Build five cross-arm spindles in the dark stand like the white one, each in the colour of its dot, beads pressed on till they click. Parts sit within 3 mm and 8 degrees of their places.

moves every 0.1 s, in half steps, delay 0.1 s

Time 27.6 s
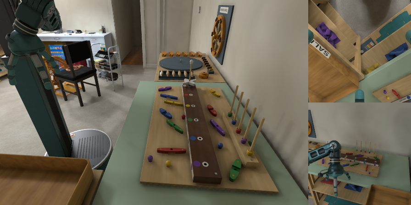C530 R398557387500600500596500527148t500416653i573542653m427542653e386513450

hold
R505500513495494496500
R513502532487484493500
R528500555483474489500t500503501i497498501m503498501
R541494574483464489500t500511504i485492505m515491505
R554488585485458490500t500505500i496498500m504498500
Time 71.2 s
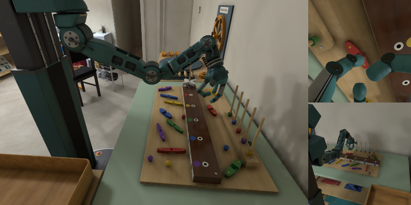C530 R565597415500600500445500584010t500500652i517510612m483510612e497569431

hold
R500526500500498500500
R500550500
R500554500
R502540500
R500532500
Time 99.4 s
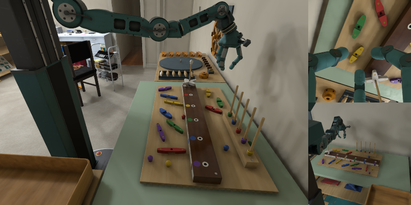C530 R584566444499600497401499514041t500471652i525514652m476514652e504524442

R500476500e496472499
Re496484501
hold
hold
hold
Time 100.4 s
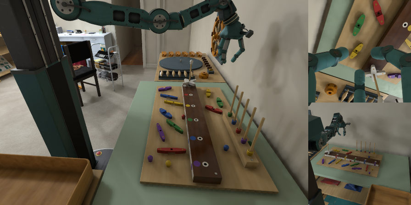C530 R584557444498600497401499514041t500471652i525514652m476514652e504516441

R498436500
R500446500
R500468500
R500486500
hold
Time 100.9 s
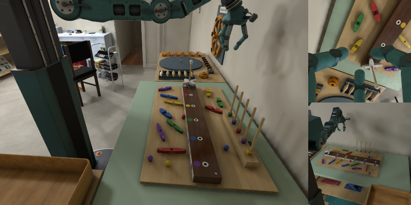C530 R584544444498600497401499514041t500471652i525514652m476514652e505507442

hold
Rt500500501i500500501m499500500
R500500500t500492503i507504503m493504502
Rt500474505i522513505m477513505
Rt500458503i538522503m462522503
Rt500457498i540523498m459523498
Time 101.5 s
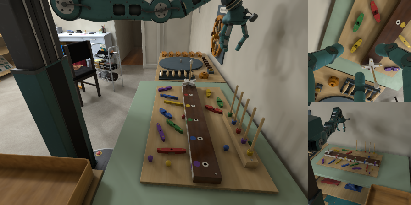C530 R584544444498600497401499514070t500455657i537522656m463522656e505507442

Rt500468495i529517495m471517495
hold
hold
hold
hold
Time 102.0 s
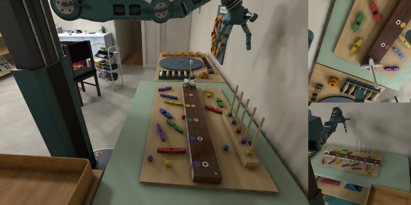C530 R584544444498600497401499514148t500416653i573542653m427542653e505507442

hold
R500492500t500510500i495497500m505497500
R500486500t500513500i490494500m509495500
R500482498t500512500i490494500m510494500
R499486496t500508500i491495500m509495500
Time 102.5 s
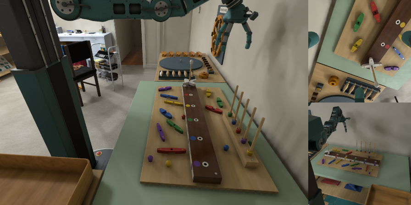C530 R584542444499600497401499514134t500426653i566538653m434538653e506505442

R500494488500504498500t500505500i491495500m509495500
R498504480500508498500t500504500i490495500m509495500
R499512474500510500500t500505500i491495500m509495500
R498514472500510500500t500506500i491495500m509495500
R498514470500510498500t500508500i490494500m510494500
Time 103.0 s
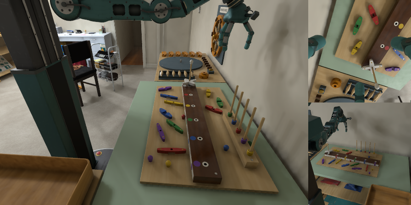C530 R584542440499600497402500520108t500435653i552530653m447531653e506507440

R497516468502512498500t500508500i490494500m510494500
R497514468502512498500t500508500i490494500m510494500
R498514470500512498500t500508500i490494494m510494495
R498514470500512498500t500508500i490494490m510494491
R498514472500512498500t500508500i490494486m510494487
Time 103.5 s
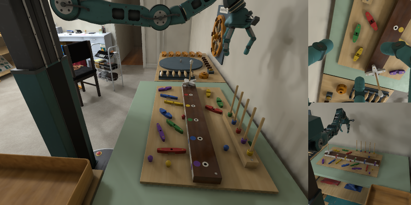C530 R584546432501600497405502530076t500447653i537521650m462522650e505513436

R498514472500512498500t500511495i490494489m510494488
R498512472500512498500t500512491i490494493m510494492
R498512472502512498500t500512488i491495497m509495496
R499514474502512498500t500512488i492495499m508495499
R499514474500512498500t500510492
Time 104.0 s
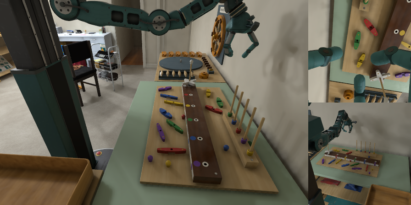C530 R583550425502600498408503540042t500464642i522513637m477513637e505517433

R499512474500512498500t500508496i495497500m505497500
R498512472500512498500t500505499m504498500
R499512474502512498500t500505500
R497512474502512498500t500504500
R497512474500512498500t500506500
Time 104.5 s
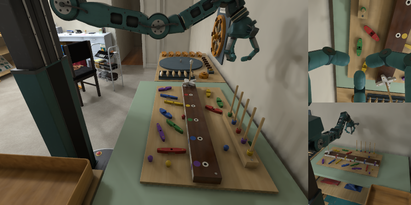C530 R583553418504600498413505550025t500476637i516509637m484509637e504520430

R499514474500512498500t500503500
R499512474502512498500t500502499i497498498m503498498
R499512474502512498500t500502500i499500500m500500499
R499512474500512498500t500502499i498499499m502499499
R499512474500512498500t500502501i501501501m499501501
